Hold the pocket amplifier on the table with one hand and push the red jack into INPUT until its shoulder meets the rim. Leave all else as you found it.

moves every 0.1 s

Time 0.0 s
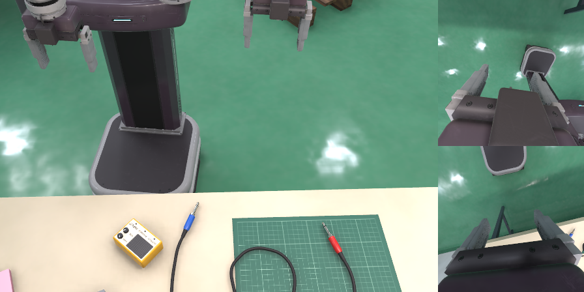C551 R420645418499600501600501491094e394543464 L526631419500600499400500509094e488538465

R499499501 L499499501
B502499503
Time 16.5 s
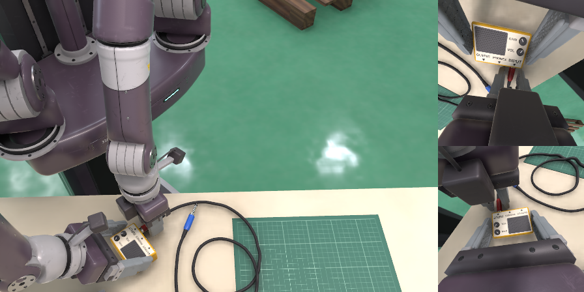C551 R460682335557568546562500422093e425573312 L465685346500600500438500578028e470566377

hold
hold
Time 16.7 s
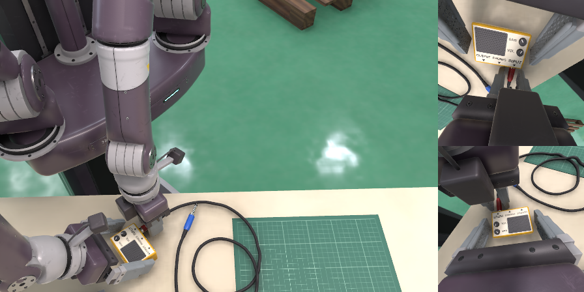C551 R460683335557568546562500422094e426574312 L465685346500600500438500578028e470566377

R500498501 L500499501
R498492499 L500493501
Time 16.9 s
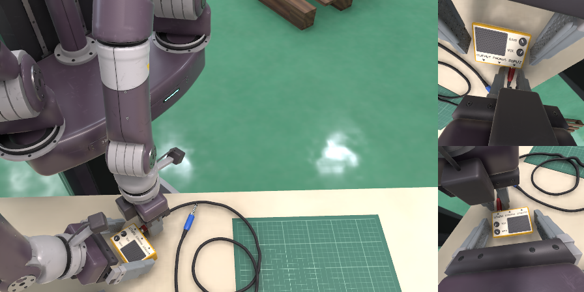C551 R460682335557568546562500422094e426573312 L465685346500600500438500578028e470566377

R495484498 L500485501
R493478497 L501479502
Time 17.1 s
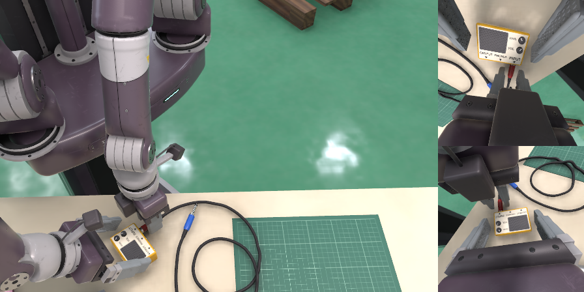C551 R459679334557568546562500422094e424570314 L465682346500600500438500578028e470564379

R493473496 L503474503
R493469496 L506470506
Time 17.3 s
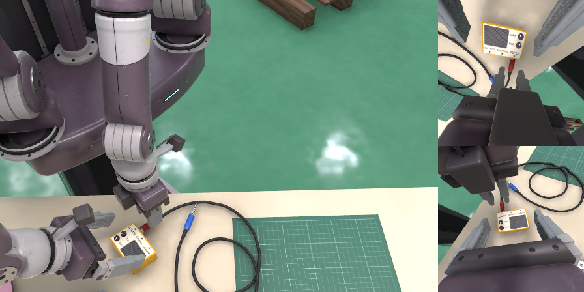C551 R457671333557569545562500422094e422565316 L466675347500600500438500578028e471560382

R492468495 L508469508
R493473496 L507473507
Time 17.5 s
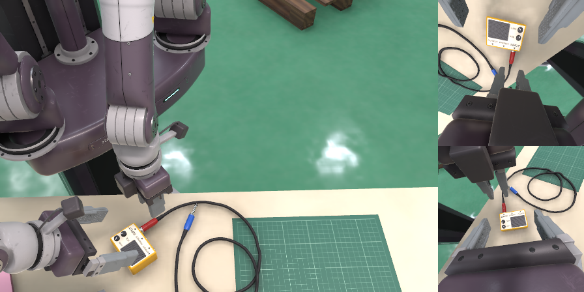C551 R455665331557569545562500422094e420559321 L468668349500600500438500578028e472555387

R495480497 L506480505
R498489499 L503490503
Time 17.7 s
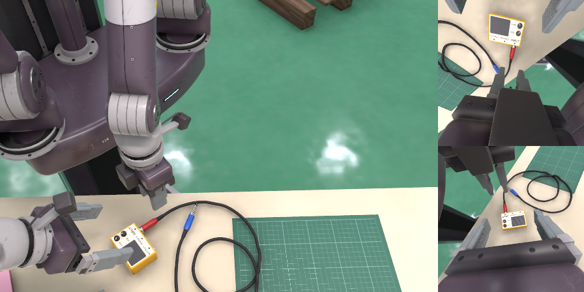C551 R454661331557569545562500422094e419555323 L469664350500600500438500578028e473552390

L501496501
R500499501
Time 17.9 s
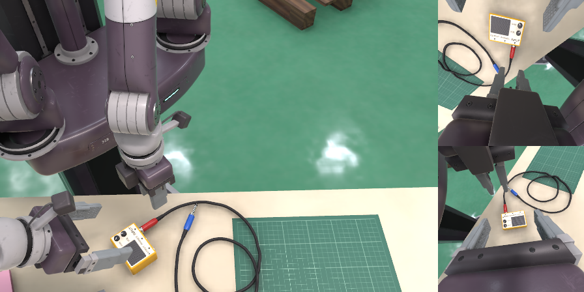C551 R454661331557568546562500422094e419555324 L469664349500600500438500578028e473552390

hold
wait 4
L500499502
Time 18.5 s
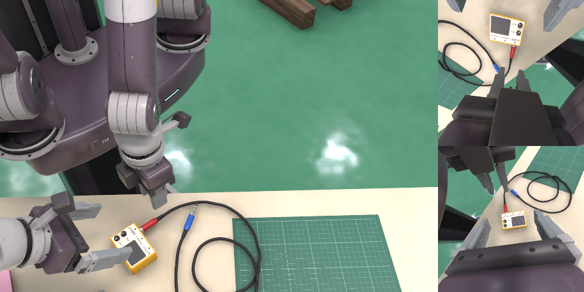C551 R454661331557568546563500422094e418555324 L469664349500600500438500578028e473552390

hold
hold
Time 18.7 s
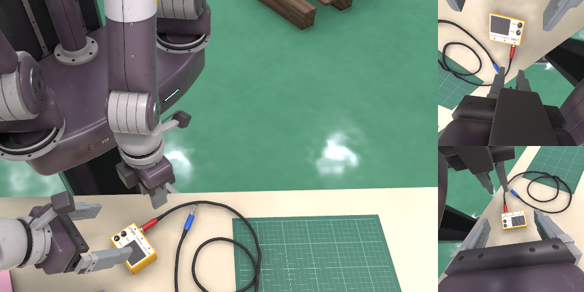C551 R454661331557568546563500422094e419555324 L469664350500600500438500578028e473551391

hold
L500500501
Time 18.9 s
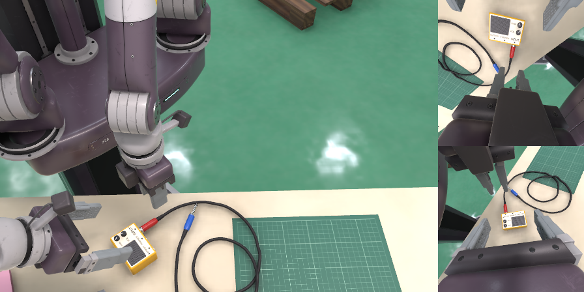C551 R454661331557568546563500422094e419555324 L469664350500600500438500578028e473551391

hold
hold
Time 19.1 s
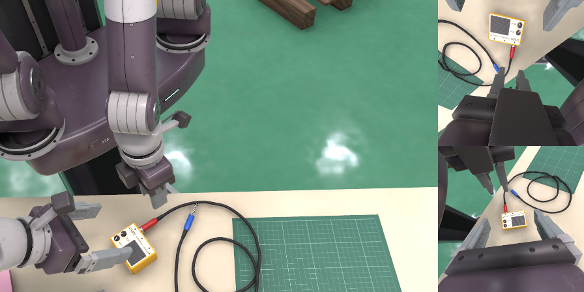C551 R454661331557568546563500422094e419555324 L469664350500600500438500578028e473552391

hold
hold
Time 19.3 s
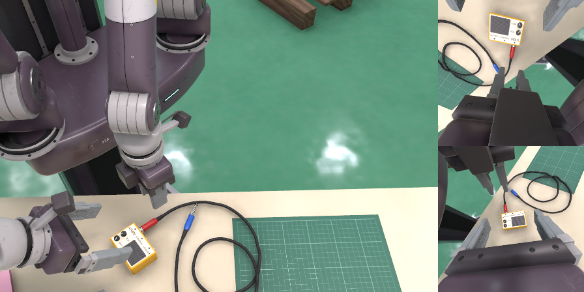C551 R454661331557568546562500422094e419555324 L469664350500600500438500578028e473552391

done
